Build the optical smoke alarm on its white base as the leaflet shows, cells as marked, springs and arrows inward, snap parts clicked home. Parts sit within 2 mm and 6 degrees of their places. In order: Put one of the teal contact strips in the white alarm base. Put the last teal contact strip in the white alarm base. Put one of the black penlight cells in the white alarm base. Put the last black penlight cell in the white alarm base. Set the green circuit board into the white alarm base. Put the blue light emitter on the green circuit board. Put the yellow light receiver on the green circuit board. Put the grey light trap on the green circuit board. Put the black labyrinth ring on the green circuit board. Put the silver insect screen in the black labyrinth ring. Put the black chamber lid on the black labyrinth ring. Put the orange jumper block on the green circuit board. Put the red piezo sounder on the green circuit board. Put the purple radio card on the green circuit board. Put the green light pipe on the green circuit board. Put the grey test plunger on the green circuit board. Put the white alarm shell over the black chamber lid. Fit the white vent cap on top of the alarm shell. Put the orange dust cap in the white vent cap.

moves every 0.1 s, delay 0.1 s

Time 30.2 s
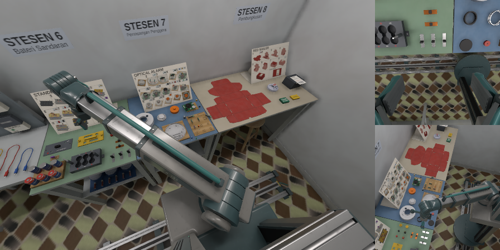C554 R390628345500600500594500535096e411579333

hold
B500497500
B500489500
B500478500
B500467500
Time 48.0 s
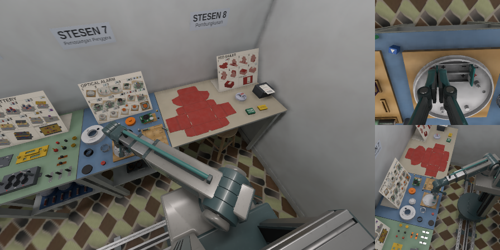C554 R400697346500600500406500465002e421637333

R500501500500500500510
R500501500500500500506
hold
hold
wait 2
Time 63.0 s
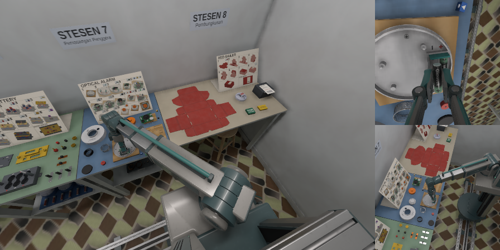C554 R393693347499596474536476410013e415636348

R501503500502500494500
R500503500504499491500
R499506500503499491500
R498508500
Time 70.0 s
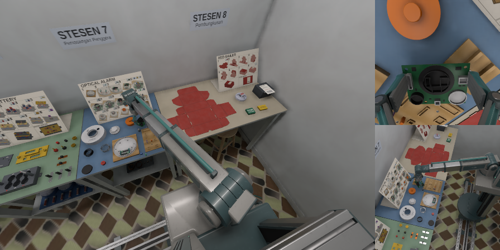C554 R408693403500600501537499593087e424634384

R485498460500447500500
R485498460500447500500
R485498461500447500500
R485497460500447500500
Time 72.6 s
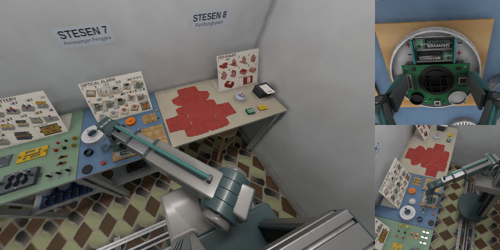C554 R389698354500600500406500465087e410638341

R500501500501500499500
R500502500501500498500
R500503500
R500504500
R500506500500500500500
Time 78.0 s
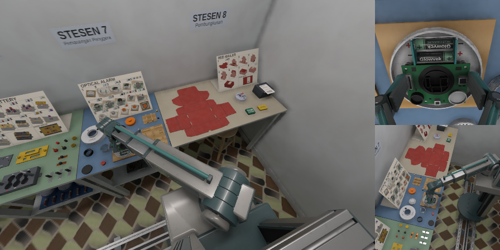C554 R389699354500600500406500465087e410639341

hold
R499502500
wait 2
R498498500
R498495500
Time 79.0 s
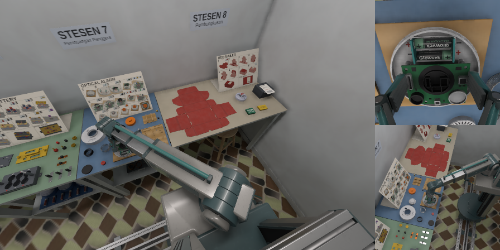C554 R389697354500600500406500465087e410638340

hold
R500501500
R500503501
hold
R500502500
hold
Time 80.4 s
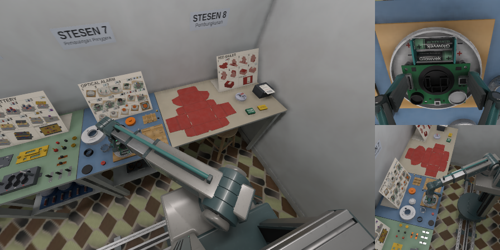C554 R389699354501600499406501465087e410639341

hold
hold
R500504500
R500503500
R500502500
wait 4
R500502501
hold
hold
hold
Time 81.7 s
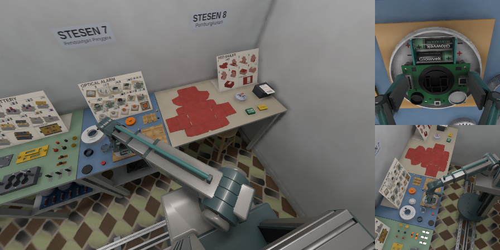C554 R389699354500600500406500465087e410639341

R499502501
hold
hold
R499502500
hold
R499502499
hold
R500502499
hold
hold
R500502500
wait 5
R501502499
hold
R502502500
hold
R501502501
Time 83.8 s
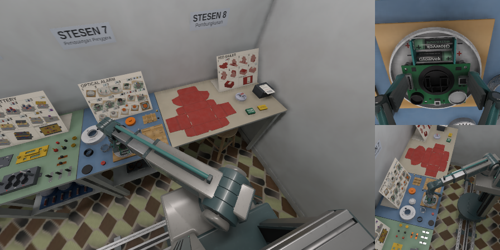C554 R389699354500600500406500465087e410639341

R500502502
hold
R498500502
hold
R497500501
hold
R497500500
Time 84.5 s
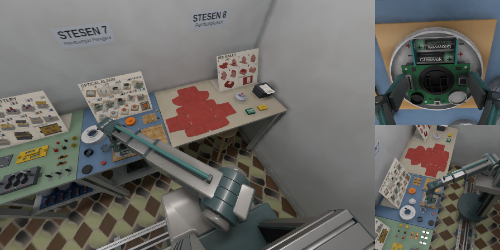C554 R389699354501600500406501465087e410639341

hold
R497500499
R498500499
R499500499
hold
R499500500500500501500
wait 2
R499502500
R500504500
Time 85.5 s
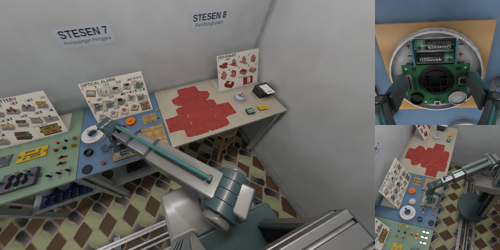C554 R389699354500600500406500465087e410639341

R500504499
hold
hold
R500504500
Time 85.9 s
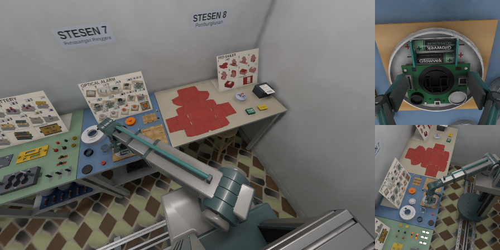C554 R389700354500600500406500465087e411640341

R500506500
R500509500
R500511500
R500513500
R499514500
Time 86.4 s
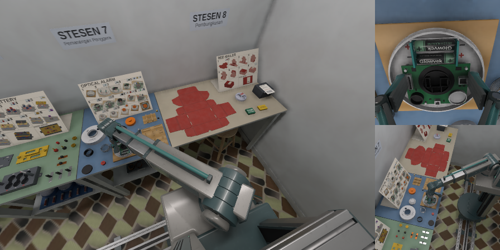C554 R389700354500600500406500465088e410640341

hold
R499513500
R499509500
R499505500
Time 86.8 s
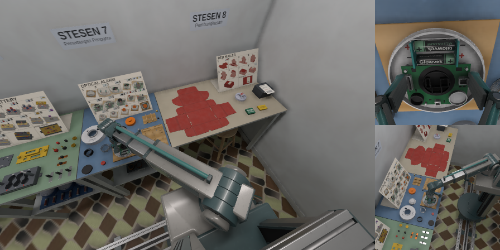C554 R389701354500600501406500465088e410641341

R499501500
R499498500
R499497500
hold
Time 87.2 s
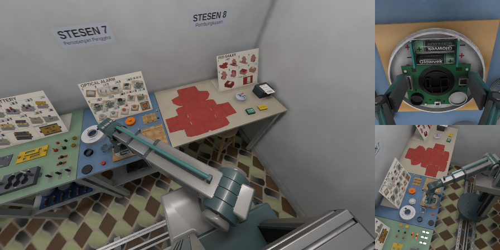C554 R390700354500600500406500465088e411640340

hold
R499497500500500500510
R499497500500500500505
hold
hold
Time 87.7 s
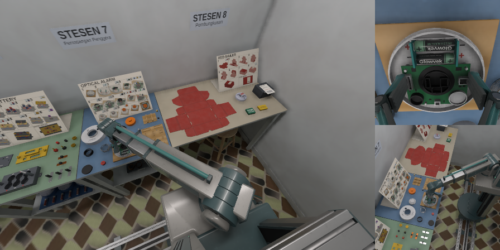C554 R389700354500600500406500465092e410640341

R500498500
R500489500
R502478499500502500500
R508474497500514500500
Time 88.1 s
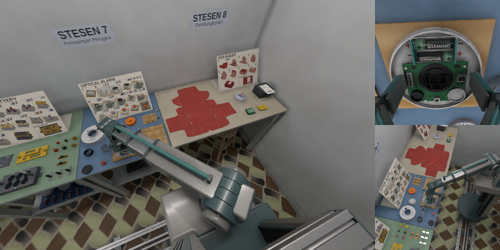C554 R389696354500600500406500465092e411637341

R515477494500528500460
R522485492500540500460
R526491491500547500460
R528496490500550500500
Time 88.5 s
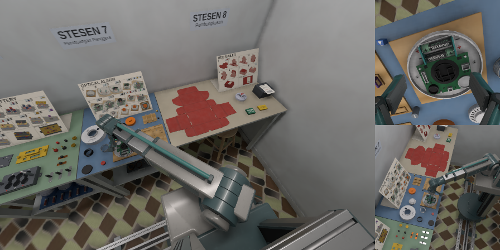C554 R394690352500600500400500497089e415632339

R528498490500552500460
R528499490500552500460
R528500490500552500460
R528501491500552500473
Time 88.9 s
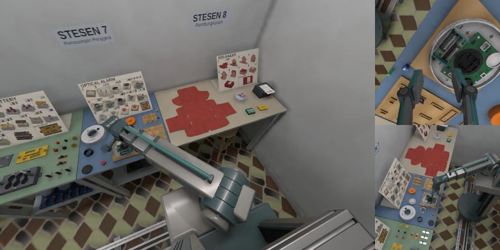C554 R405689348500600500421500561030e426631334

R527502491500552500500
R527503491500551500500
R526505490500549500500
R522508492500542500500
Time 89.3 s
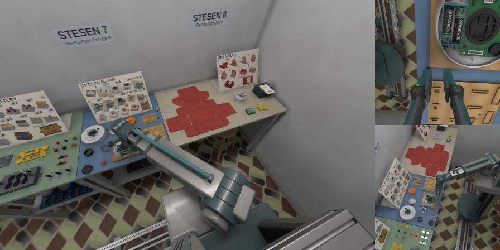C554 R413690345500600500463500593017e433631332

R516510494500532500500
R509508497500519500500
R505505498
hold
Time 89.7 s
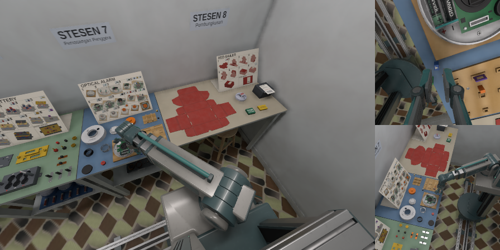C554 R419693343500600501497499600017e439633329

hold
hold
R500509500499498500500
R500517499499496500500
R500522499500496500500
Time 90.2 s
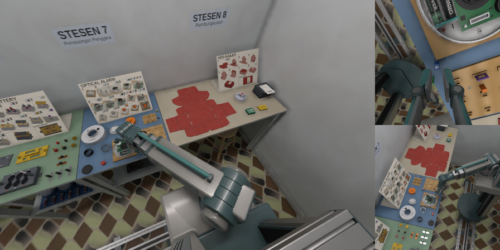C554 R419695343500600500497500600017e440636329

R500520499
R501515500
R500510500500499500500
hold
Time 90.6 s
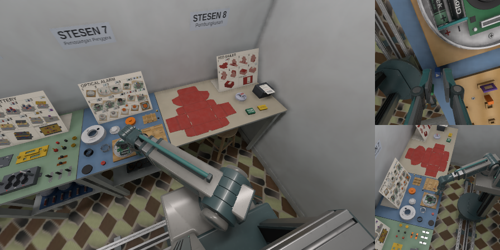C554 R419701343500600500494500600017e440640329

R500502500
hold
R500500500500500500483
hold
hold
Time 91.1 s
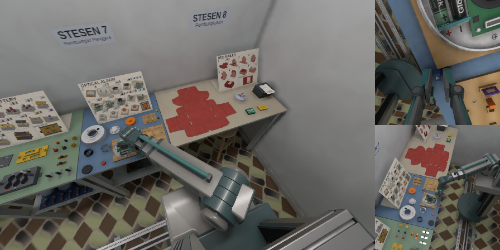C554 R419702343500600500494500600017e440641329

hold
hold
hold
hold
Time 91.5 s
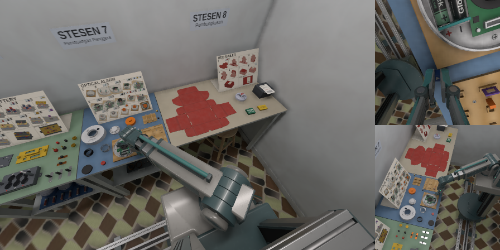C554 R419702343500600500494500600008e440641329

hold
R500487500
R498475501500503500500
R488466504500514500500
R476467507500527500500
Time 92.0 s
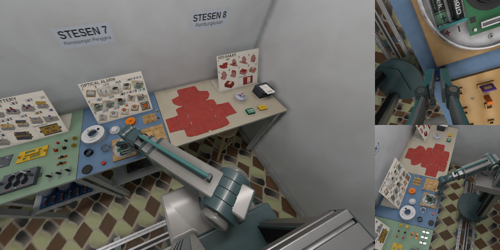C554 R419698343500600500494500600008e440638329

R464476511500540500500
R457485513500547500500
R454492515500551500500
R454495515499552500500
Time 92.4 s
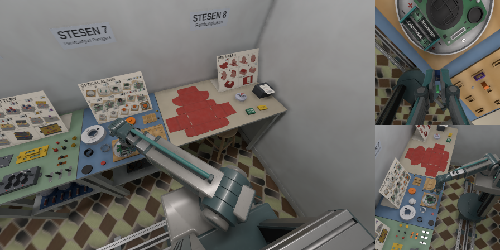C554 R407689346500600501540500592008e426630333

R455497515500552500500
R457500513500550500500
R464506511500541500500
R474511508500529501500
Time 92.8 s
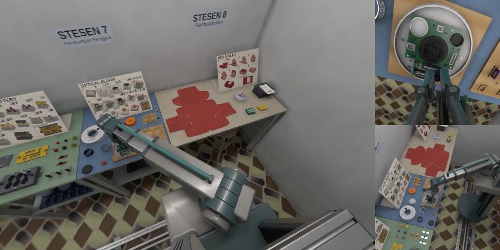C554 R392688351501600500585499553008e411630339

R486513505500516501500
R495512502
R499508500
hold
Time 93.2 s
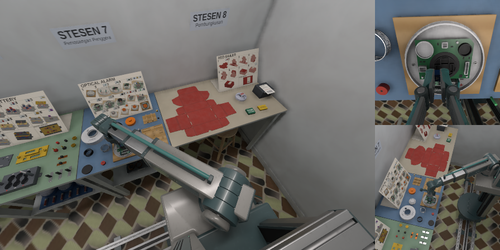C554 R387692353500600500594500535008e408634340

hold
hold
R500504500501501499500
R500507500
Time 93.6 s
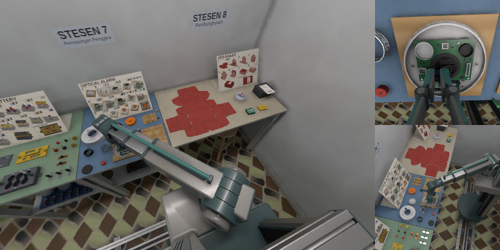C554 R387693353500600500594500535008e408634340

R500509500
R500508500500501500500
R500505500499501501500
hold
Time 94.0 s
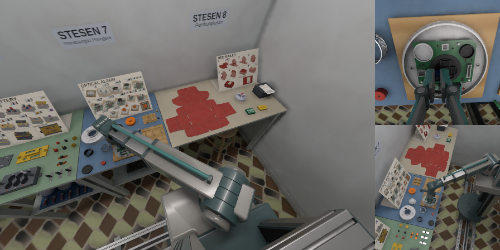C554 R386695353500600501594499534008e408635340

hold
hold
R500504500
R500502500
hold
R499502501
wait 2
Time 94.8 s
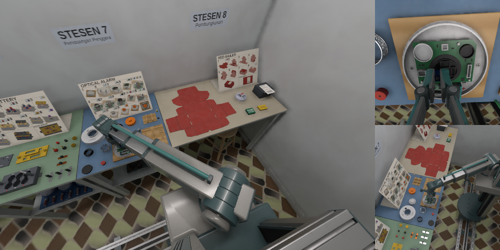C554 R387694353500600500594500534008e408635340

R499502500
hold
R499502499
R500502499
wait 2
R501502499
hold
R501502500
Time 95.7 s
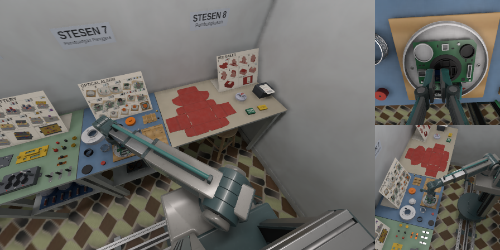C554 R387694353500600500594500534008e408635340

hold
R501502501
R500502501
hold
hold
hold
R500502500
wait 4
R500502501
R499502501
hold
hold
R499502500
R499502499
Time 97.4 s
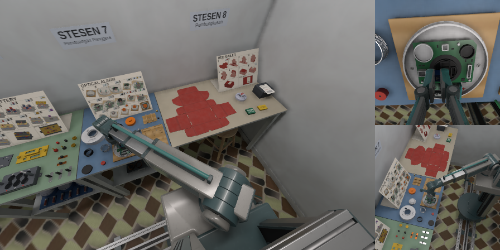C554 R386694353500600500594500534008e408635340

hold
R500502498
hold
R501502498
R502502499
R502502500
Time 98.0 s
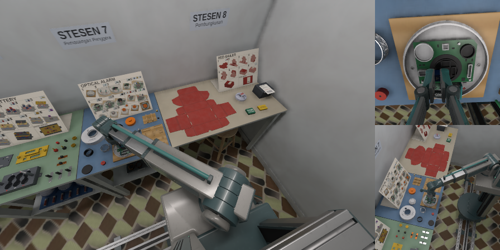C554 R386694353500600500594500534008e408635340

hold
R502502501
hold
R501502502
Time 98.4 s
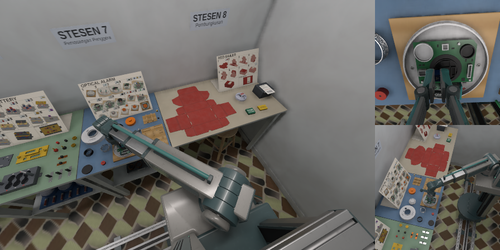C554 R387694353499600500594501534008e408635340

R499502501
hold
hold
R499502499
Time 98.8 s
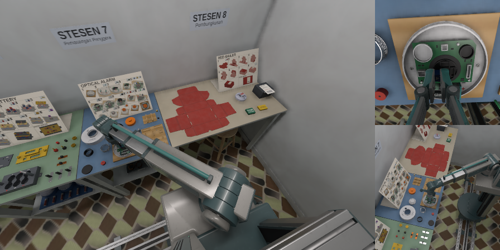C554 R387694353500600500594500534008e408635341

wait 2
R500498500
R500495500
R500494500
hold
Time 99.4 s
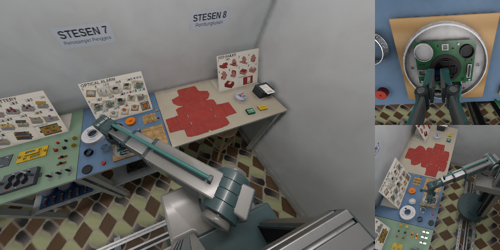C554 R387693353500600500594500534008e408634340

hold
hold
R500502500501500498500
R500504500501500497500
R500506500
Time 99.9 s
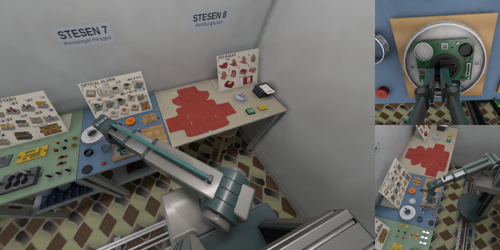C554 R387693353501600500594499534008e408634340

R500506500
R500506500500500501500
R500505500499500502500
R500505500499500502500
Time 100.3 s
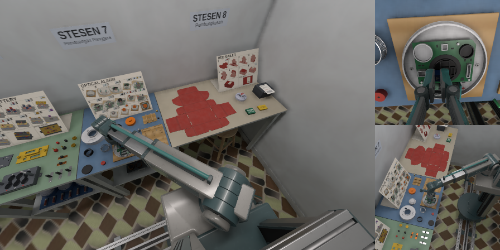C554 R386695353501600501594499534008e407635340

hold
hold
R499504500
R499502500
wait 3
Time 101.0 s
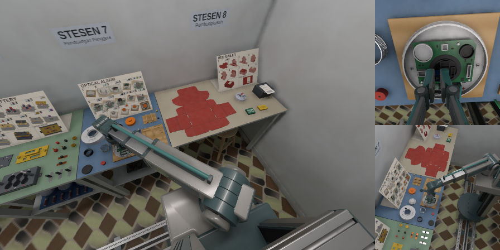C554 R387694353500600500594499534008e408635340

hold
hold
R499502499
hold
hold
R500502499
hold
hold
R501502500
hold
hold
R500502501
hold
hold
hold
hold
R500502500
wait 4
R500502501
R499502502
